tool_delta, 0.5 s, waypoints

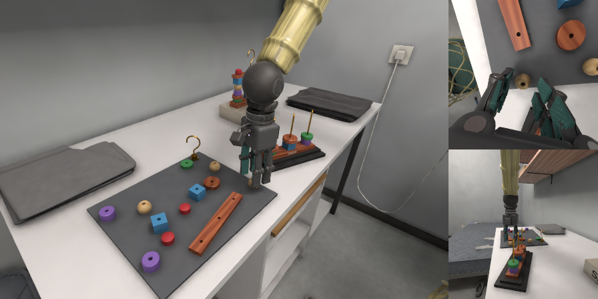R 85 372 501, 1 100 0, -44 1 90, 45. Camera 1204, 1 52 86, 100 -1 0

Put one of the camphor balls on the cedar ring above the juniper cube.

R501499520500500500500
